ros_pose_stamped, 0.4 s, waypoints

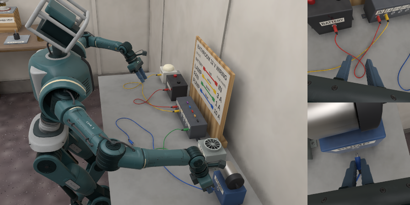R 578 -491 57, 40 1 -91, 0 -100 -1, 11. L 454 270 153, 46 -29 -84, -50 -86 2, 32. Base. Camera 179 -1159 957, 19 81 -56, 98 -21 3
right_pose: {position: {x: 0.5777, y: -0.4906, z: 0.0566}, orientation: {x: -0.978, y: 0.001, z: -0.207, w: 0.004}}
right_gripper: {position: 0.0115}
left_pose: {position: {x: 0.4536, y: 0.2702, z: 0.1525}, orientation: {x: 0.926, y: -0.248, z: 0.271, w: 0.083}}
left_gripper: {position: 0.0325}
base: {forward: 0.0000, left: 0.0000, turn_left: 0.000}

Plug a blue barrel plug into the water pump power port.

right_pose: {position: {x: 0.5882, y: -0.4898, z: 0.0539}, orientation: {x: -0.978, y: 0.001, z: -0.207, w: 0.004}}
right_gripper: {position: 0.0005}
left_pose: {position: {x: 0.4537, y: 0.2702, z: 0.1524}, orientation: {x: 0.926, y: -0.248, z: 0.271, w: 0.083}}
